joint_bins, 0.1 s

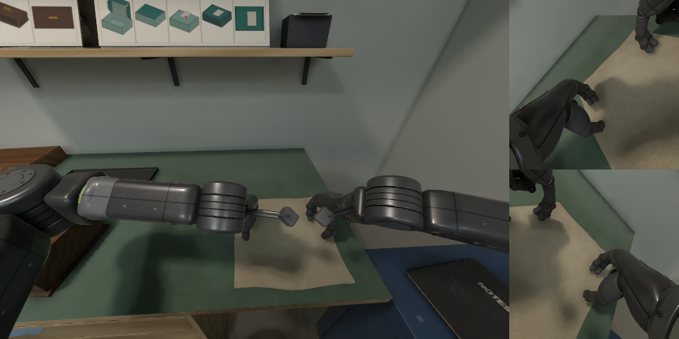R joints 107 59 -91 131 -117 72 -117, 459 -173 22, 1 1 -100, 97 24 1, 42, tips 15 19 125, 24 75 126, 6 75 125, -10 40 66, -22 39 59. L joints 105 26 -89 122 58 -88 88, 454 15 22, 2 0 -100, -99 16 -2, 42, tips 15 -18 124, 23 -75 126, 6 -75 125, -10 -40 66, -22 -39 59. Torso joints 176. Base. Head 0 26. Camera 175 -1 412, 81 0 -58, 0 -100 0

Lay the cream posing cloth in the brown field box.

127 128 127 129 126 127 129 111 128 128 128 128 128 128 128 128 128 128 128 128 128 128 128 127 128 127 128 126 128 129 112 128 128 128 128 128 128 128 128 128 128 128 128 128 128 128 128 128 128 128 128 128
